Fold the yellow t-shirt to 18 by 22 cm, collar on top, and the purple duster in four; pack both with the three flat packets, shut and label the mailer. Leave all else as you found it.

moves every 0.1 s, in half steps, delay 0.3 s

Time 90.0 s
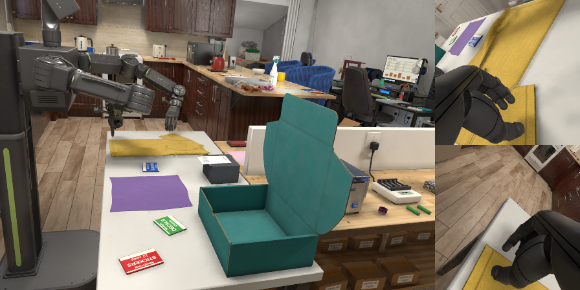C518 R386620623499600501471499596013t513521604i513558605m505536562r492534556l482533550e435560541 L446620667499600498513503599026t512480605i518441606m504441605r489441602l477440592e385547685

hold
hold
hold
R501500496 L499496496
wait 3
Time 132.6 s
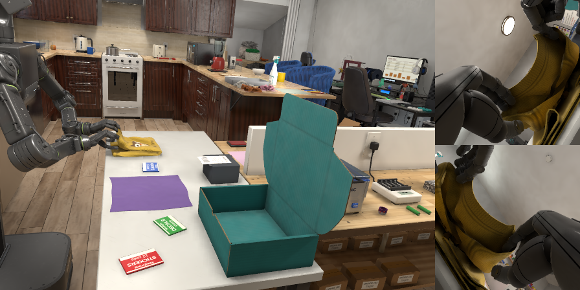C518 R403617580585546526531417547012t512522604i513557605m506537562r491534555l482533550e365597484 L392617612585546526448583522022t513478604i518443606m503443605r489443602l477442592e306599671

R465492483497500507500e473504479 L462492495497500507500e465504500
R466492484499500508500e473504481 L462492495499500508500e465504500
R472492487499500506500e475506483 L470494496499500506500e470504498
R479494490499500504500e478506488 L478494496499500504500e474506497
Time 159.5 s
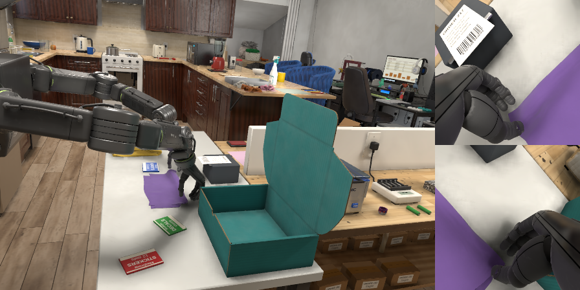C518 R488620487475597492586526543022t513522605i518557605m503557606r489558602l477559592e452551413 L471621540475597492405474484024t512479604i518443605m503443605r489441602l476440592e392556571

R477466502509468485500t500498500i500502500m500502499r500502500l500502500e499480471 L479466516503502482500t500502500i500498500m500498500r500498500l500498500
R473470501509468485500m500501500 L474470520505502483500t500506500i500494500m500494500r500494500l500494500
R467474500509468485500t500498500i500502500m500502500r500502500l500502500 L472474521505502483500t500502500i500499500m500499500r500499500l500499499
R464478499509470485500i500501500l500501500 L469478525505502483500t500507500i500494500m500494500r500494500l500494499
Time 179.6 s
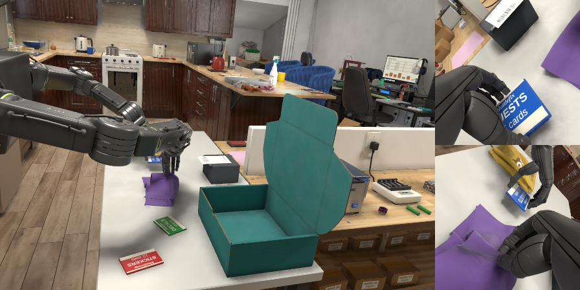C518 R467614510500600501470499596000t513537603i517549605m504547605r489544602l477546592e450558420 L450618554502600501402502478059t512496604i517425605m503424605r489427602l477428592e362555586

R498438498 L498452498
R496436497 L498452498
R496438497i500490497 L498454498
R498440498 L498456498
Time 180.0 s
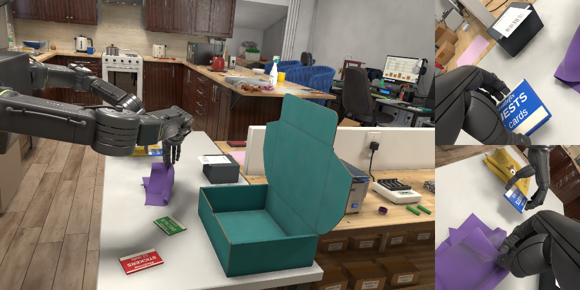C518 R467604510500600501471499596000t513537603i517549605m504547605r489543602l477545592e451552419 L450611555502600501403502478059t512496604i517425605m503424605r489427602l477428592e362552586

R498444498 L498458498
R498450498 L498464498
R498458498e501476504 L498470498
R498466498e500476500 L498476498
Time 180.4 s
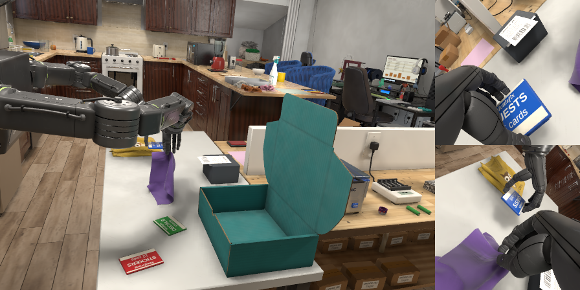C518 R467593510500600501470499596000t513537603i518549605m504547604r489543602l477545592e452547418 L450603554502600501403502478059t512496604i517425605m503424605r489427602l477428592e361549587

R498474498e500482502 L500480498
R498484498 L500486498
hold
hold
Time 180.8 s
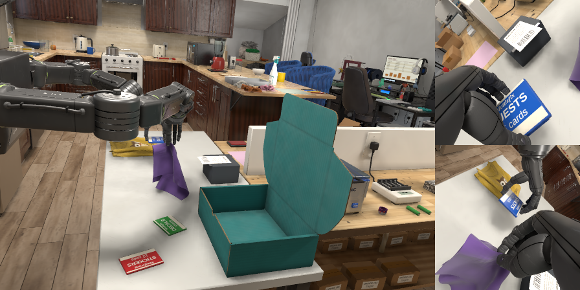C518 R467587510500600501470499596000t513537603i518549605m504547604r489543602l477545592e452544418 L450599554502600501402502478059t512496604i517425605m503424605r489427602l477428592e360548587

hold
hold
hold
hold
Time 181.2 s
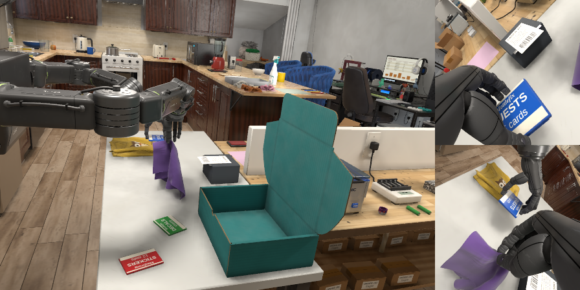C518 R467585510500600501470499596000t513537603i518549605m504547604r489543602l477545592e452542418 L450597555502600501402502478059t512496604i517425605m503424605r489427602l477428592e361547587

hold
hold
hold
hold
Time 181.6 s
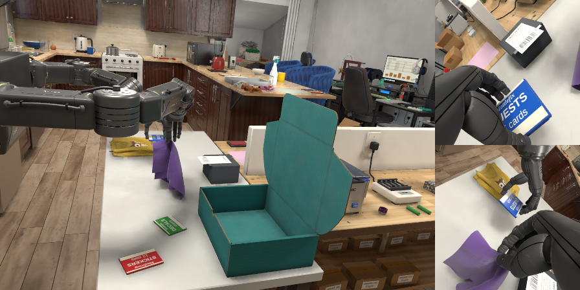C518 R467585510500600501470499596000t513537603i518549605m504547604r489543602l477545592e452542418 L450597555502600501402502478059t512496604i517425605m503424605r489427602l477428592e361547587

hold
hold
hold
hold
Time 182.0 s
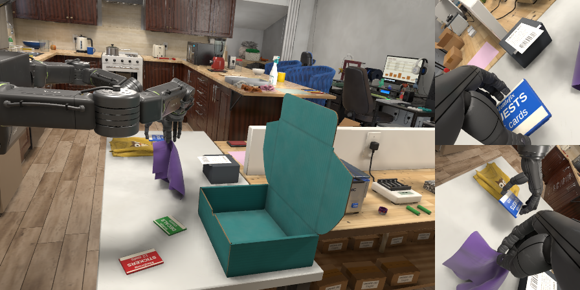C518 R467585510500600501470499596000t513537603i518549605m504547604r489543602l477545592e452542418 L450597555502600501402502478059t512496604i517425605m503424605r489427602l477428592e361547587

hold
hold
hold
hold
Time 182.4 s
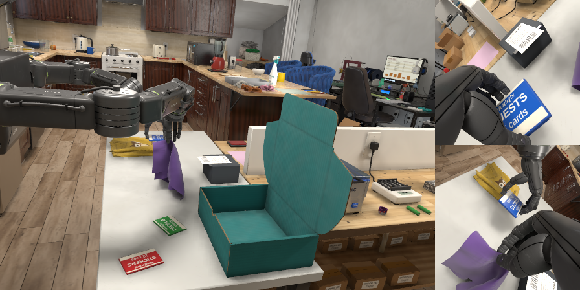C518 R467585510500600501470499596000t513537603i518549605m504547604r489543602l477545592e452542418 L450597555502600501402502478059t512496604i517425605m503424605r489427602l477428592e361547587

hold
hold
hold
hold
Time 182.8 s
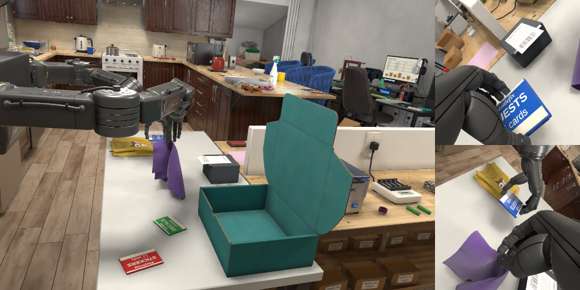C518 R467585510500600501470499596000t513537603i518549605m504547604r489543602l477545592e452542418 L450597555502600501402502478059t512496604i517425605m503424605r489427602l477428592e361547587

hold
hold
hold
hold
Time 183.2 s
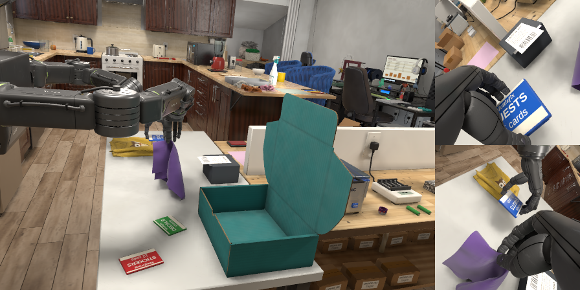C518 R467585510500600501470499596000t513537603i518549605m504547604r489543602l477545592e452542418 L450597555502600501402502478059t512496604i517425605m503424605r489427602l477428592e361547587

R502492498
R508484500
R516472501
R524464502
R528460503
R528458503
R522466502
